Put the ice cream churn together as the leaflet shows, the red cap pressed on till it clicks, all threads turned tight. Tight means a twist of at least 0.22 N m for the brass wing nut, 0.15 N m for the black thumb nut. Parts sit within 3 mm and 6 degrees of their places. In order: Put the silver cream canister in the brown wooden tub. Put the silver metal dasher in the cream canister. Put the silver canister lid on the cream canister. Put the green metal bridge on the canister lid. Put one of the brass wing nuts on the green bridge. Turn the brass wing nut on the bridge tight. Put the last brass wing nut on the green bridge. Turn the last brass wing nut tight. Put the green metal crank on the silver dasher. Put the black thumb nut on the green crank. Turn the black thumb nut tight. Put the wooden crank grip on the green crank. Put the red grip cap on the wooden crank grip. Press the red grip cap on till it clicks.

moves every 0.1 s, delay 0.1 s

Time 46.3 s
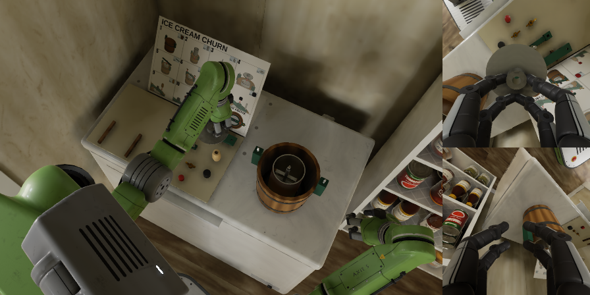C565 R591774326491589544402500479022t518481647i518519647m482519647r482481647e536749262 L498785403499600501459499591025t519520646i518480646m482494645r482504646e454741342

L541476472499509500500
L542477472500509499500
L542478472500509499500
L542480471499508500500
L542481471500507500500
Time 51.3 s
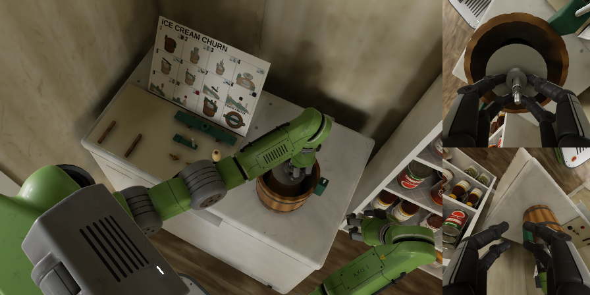C565 R591774326491589545402500479022t518481647i518519647m482519647r482481647e536750262 L553794374500600500483500599031t519524646i518477646m482490645r482507646e485738337

Lt500511500i500486500r500520501
Li500488500
Lt499500500i500494500m500494500r500509500
Lt500496500i500502500r500507500
Lt500494500i500506500m500497500
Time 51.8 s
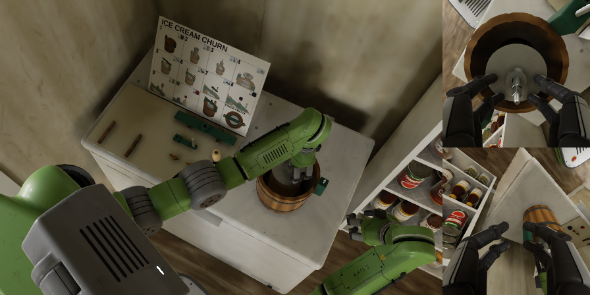C565 R591774326491589545402500479022t518481647i518519647m482519647r482481647e536750262 L553794374500600500483500599057t518535647i518462646m482472646r482528646e485739337

Li500507500
Li500506500
Li500505500m500500501
Lm500501500
Lr500500501
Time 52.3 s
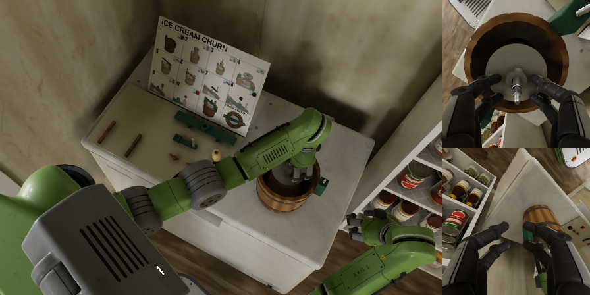C565 R591774326491589545402500479022t518481647i518519647m482519647r482481647e536750262 L553793374500600500483500599044t519530647i518469646m482470646r482532646e485739337

L498492500m500501500r500498500
L498479500r500497500
L498464500t500503500i500497500m500497500r500501500
L496452502
L487453509500502500500t500502500r500502500
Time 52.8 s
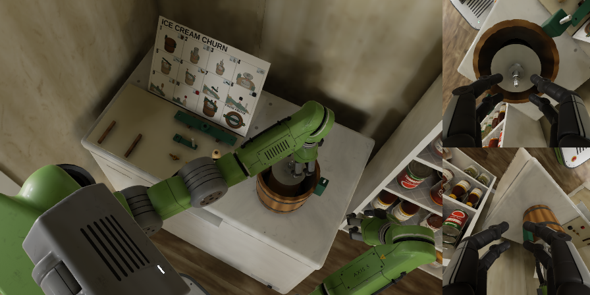C565 R591774326491589544402500479022t518481647i518519647m482519647r482481647e536750262 L553780374500600500483500599046t519531647i518469646m482469646r482531647e486732337

L473463519500504500500
L461479528500506501500
L455494534500508501500
L454506535500509501500
L455513533499510500500
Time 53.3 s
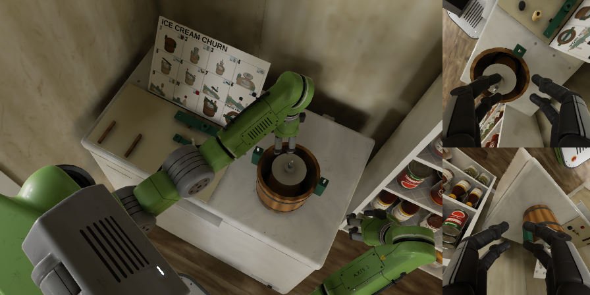C565 R591774326491589545402500479022t518481647i518519647m482519647r482481647e536750262 L537770387500600501493499600048t519532647i518468646m482468646r482532647e478728341

L457517532500511500500
L458521531500512501500
L460524530500512501500
L461526529500512500500
L462529529501512500500
